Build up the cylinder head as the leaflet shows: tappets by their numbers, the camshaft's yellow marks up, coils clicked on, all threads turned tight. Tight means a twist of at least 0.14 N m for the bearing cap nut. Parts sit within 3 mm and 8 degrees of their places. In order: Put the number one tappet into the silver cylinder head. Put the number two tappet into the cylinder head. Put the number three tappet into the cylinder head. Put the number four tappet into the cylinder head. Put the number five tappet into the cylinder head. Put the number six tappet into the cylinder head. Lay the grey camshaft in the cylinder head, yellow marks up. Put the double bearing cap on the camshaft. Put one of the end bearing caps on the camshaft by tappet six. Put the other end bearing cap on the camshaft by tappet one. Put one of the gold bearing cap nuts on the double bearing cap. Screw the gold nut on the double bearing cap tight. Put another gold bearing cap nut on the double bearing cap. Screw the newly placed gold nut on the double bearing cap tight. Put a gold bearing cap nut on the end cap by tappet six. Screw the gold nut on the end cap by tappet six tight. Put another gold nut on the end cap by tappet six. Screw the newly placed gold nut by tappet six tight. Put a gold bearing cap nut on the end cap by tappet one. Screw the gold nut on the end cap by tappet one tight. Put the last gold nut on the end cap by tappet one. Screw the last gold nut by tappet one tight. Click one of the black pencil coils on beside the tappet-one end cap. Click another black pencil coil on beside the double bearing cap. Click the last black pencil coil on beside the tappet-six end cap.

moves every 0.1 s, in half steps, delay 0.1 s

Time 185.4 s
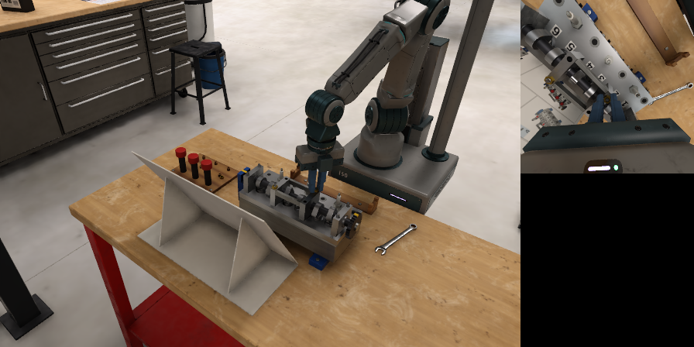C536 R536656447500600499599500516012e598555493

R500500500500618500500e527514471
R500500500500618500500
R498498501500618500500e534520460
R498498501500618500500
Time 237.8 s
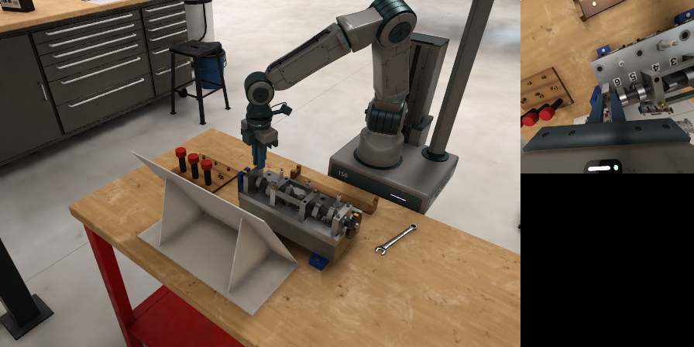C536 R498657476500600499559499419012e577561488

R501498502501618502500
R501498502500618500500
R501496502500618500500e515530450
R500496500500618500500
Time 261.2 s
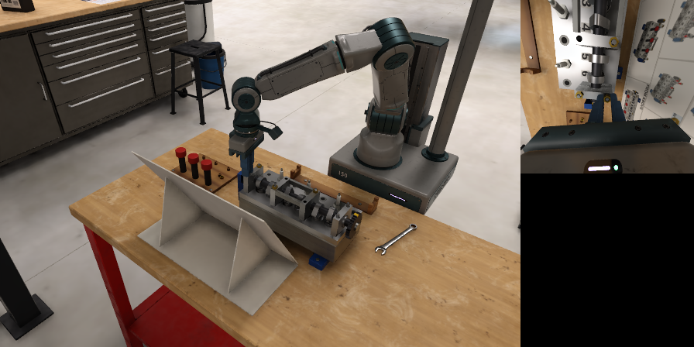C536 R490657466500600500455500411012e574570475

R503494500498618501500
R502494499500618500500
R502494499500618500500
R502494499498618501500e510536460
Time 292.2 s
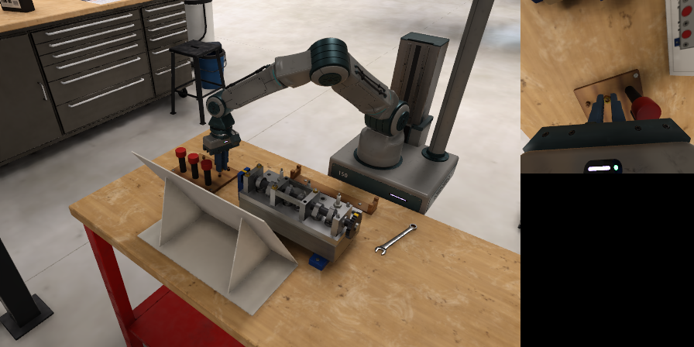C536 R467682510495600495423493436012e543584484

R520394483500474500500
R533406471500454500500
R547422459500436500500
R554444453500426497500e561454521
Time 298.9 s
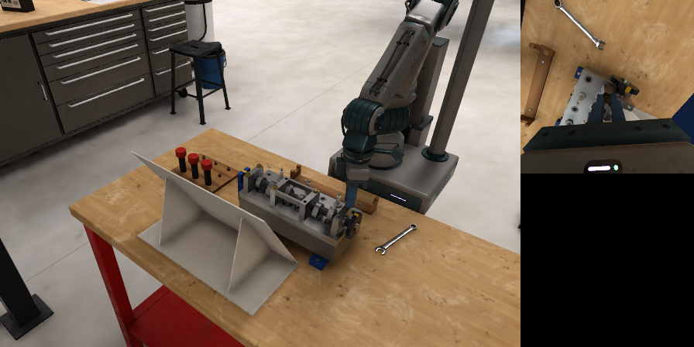C536 R555656432499600494480494402012e604554496

R498500501497618500500e537512476
R498500501497618500500
R498500501500616500500
R498498501500616500500
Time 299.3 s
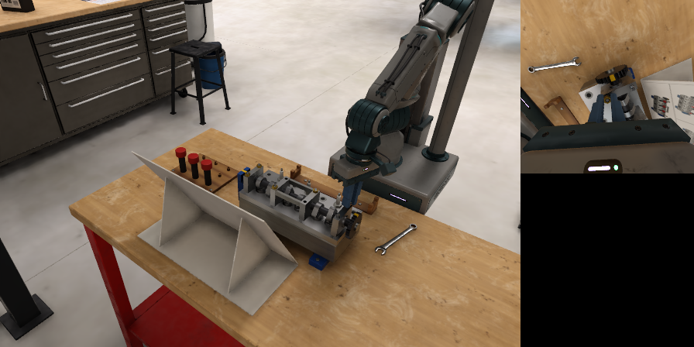C536 R555656432495600496412494454012e612557491

R498498501500612500500
R500498503498584501500
R500498503498550501511
R500498503500522500500
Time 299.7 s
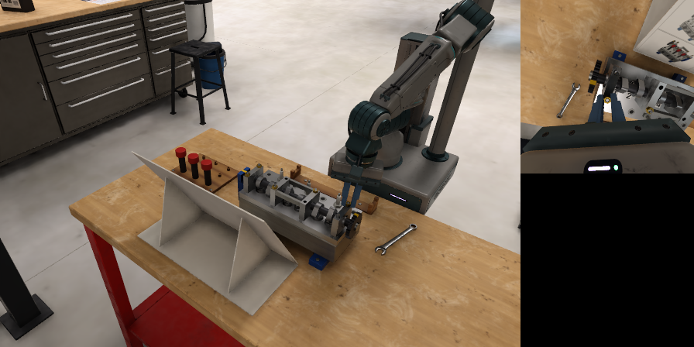C536 R554656432495600501404495529012e620562483

hold
hold
R500500500500500500500
hold
hold
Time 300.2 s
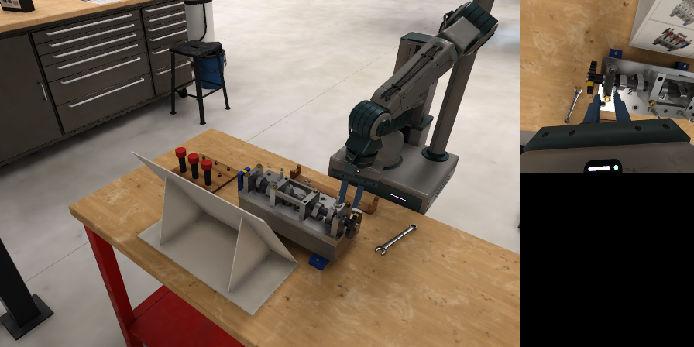C536 R554656432495600501408495539023e621563482

R500500500500456500500
R500498500502410499500
R500498503502390499500
R501500502500384497500
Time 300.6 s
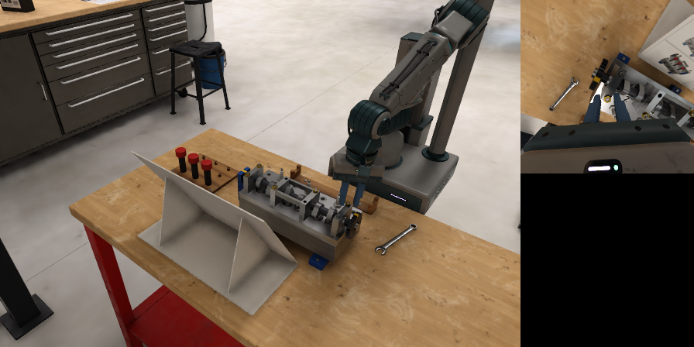C536 R554656432495600500400495507023e617560485

R501502502502382496500
R500500503503382497500e465488520
R501500502503382500500
R501500502503382500500
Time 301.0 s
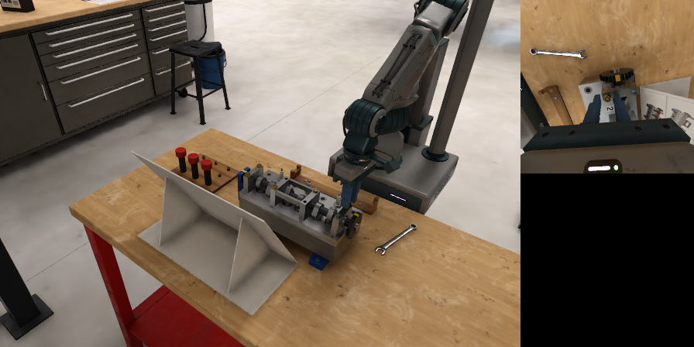C536 R555656433498600497440497420023e608556492

R498500501504382499500
R498500501504382499500
R500502500504384499500
R500502500503384500500
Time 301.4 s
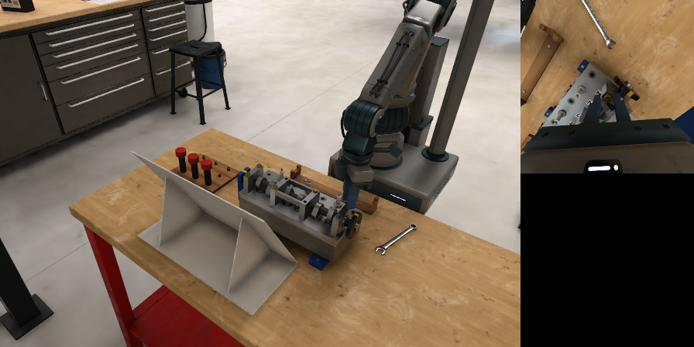C536 R555656433500600499514499401023e602555495

R497500500503382500500e488498505
R498500501500382500500
R500500500500382500500
R500500500500382500500
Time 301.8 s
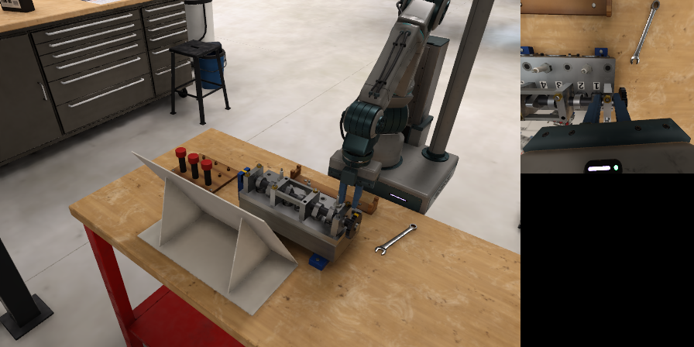C536 R554656433500600499591500458023e598554496

R500500500502382499500
R500500500502382499500
R500500500500382500500e494500505
R500500500500382500500
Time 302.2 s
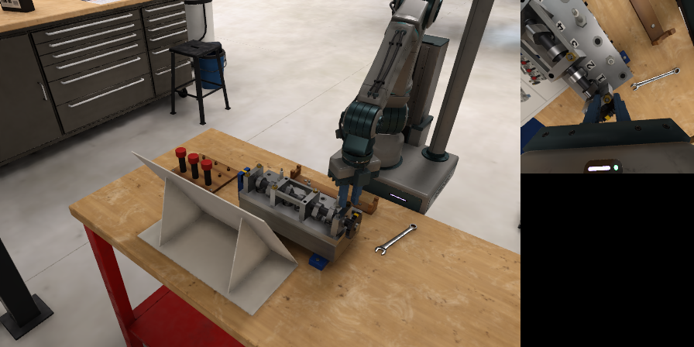C536 R554656433500600500590500544023e595554498

R501500502500382500500
R498500501500382500500
R500500500500382500500
R502500499500390500477
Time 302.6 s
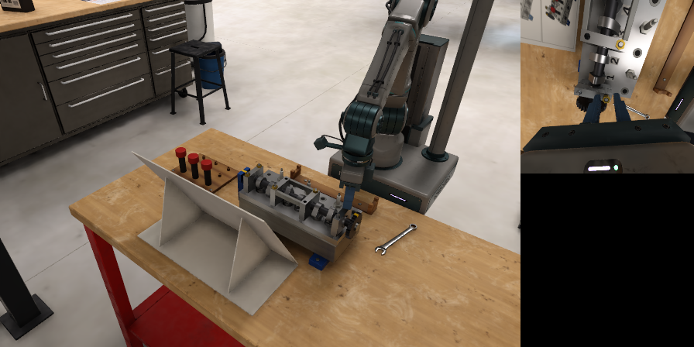C536 R554656433500600500522500597023e593554499

R500500500500432500500
hold
R498500501500498500500
R498500501500500500500
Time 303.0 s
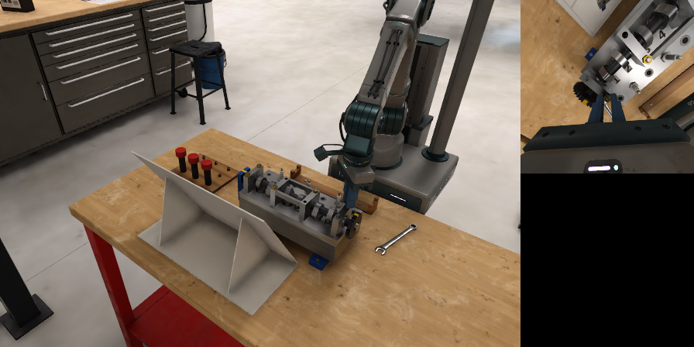C536 R555656433500600500481500598012e591554500

hold
hold
R498500501500530500500
R498500501500562500500
R498500501500588500500
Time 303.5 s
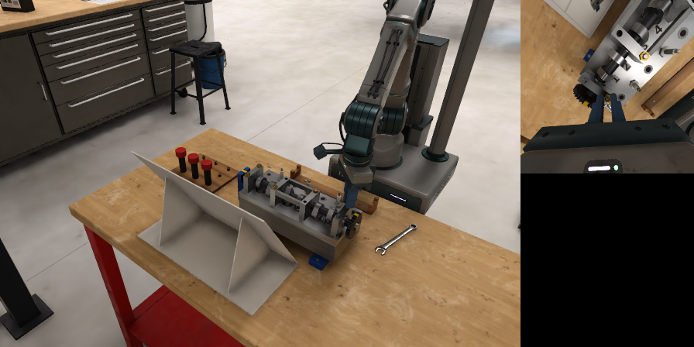C536 R555656433500600500496500600012e591554500

R500500503500606500500e515500492
R500500503500616500500
R500500503501618502500
R500500503500616500500
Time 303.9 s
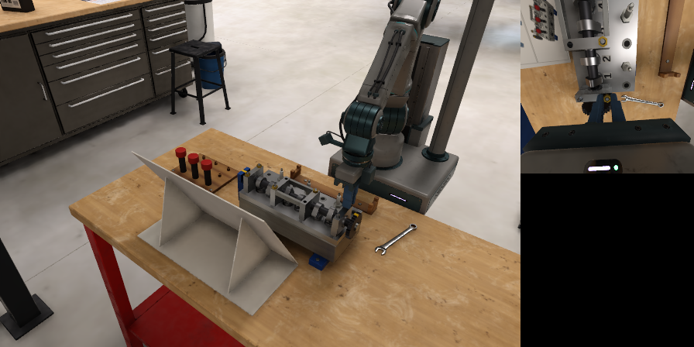C536 R554656432500600499568501573012e594554498

R500500503500616500500
R500500503500618500500
R501498504500618500500
R501498504502616499500e518502490
